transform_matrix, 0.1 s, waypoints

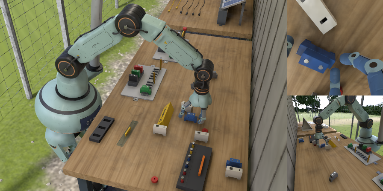R 528 182 22, 1 0 -100, 95 32 1, 60, tips 0 -79 147, 15 9 147, -15 9 147. Base. Camera 926 -810 935, -46 65 -60, 82 57 0
matrix: -0.323 0.946 0.009 0.528 0.946 0.323 0.004 0.182 0.001 0.010 -1.000 0.022; gripper: 0.060; thumb: 0.000 -0.079 0.147; index: 0.015 0.009 0.147; middle: -0.015 0.009 0.147
base: 0.000 0.000 0.000

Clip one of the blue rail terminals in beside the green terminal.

matrix: -0.330 0.944 0.005 0.528 0.944 0.330 -0.001 0.182 -0.003 0.004 -1.000 0.023; gripper: 0.050; thumb: 0.000 -0.068 0.148; index: 0.010 0.006 0.147; middle: -0.010 0.006 0.147
base: 0.000 -0.001 0.000
